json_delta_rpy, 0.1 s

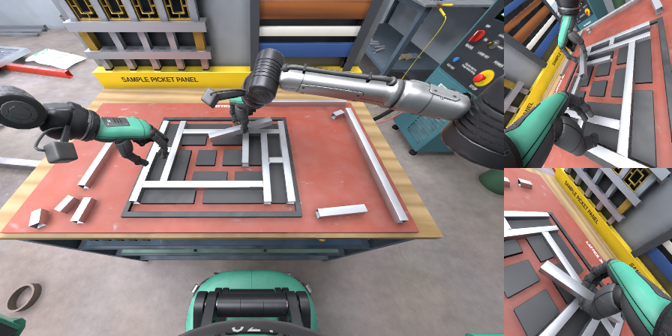R 577 31 76, 0 0 -100, 91 41 0, 16, tips 15 32 124, 24 63 125, 6 62 125, -10 43 56, -22 42 51. L 461 259 75, 0 2 -100, -66 76 1, 30, tips 15 -25 124, 24 -69 125, 7 -69 125, -10 -40 66, -21 -39 60. Base. Head 0 41. Camera 194 0 426, 55 0 -83, 0 -100 0

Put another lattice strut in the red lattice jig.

{"right": {"position": {"x": -5.1, "y": 16.2, "z": 0.3}, "rotation": {"roll": -0.1, "pitch": 0.1, "yaw": -3.8}, "grip": 0.00}, "left": {"position": {"x": -12.3, "y": 15.8, "z": 0.0}, "rotation": {"roll": 0.0, "pitch": 0.1, "yaw": -4.0}}}
